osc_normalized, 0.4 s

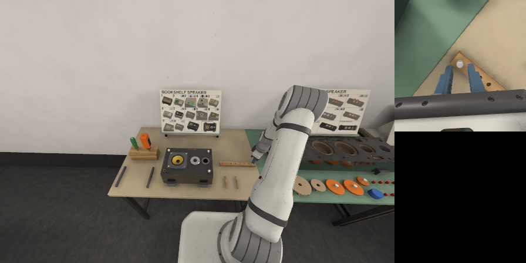R 513 -216 62, 1 0 -100, -71 70 0, 26. Base. Head 2 44. Camera 5 153 816, 72 3 -70, 4 -100 0

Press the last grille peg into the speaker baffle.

[0.004, 0.000, -0.133, 0.000, 0.000, 0.000, 0.53, 0.000, 0.000, 0.000, 0.000, 0.000]
